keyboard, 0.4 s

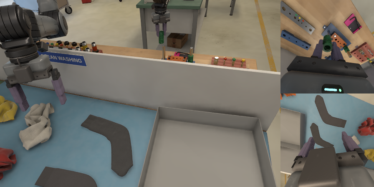R -300 342 376, 4 97 -24, -99 0 -16, 94. L 78 499 1084, 0 100 0, 98 0 19, 30. Base. Camera 727, -6 66 75, 100 9 0

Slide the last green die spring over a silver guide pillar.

L> d12 f8 s6 e1 x30
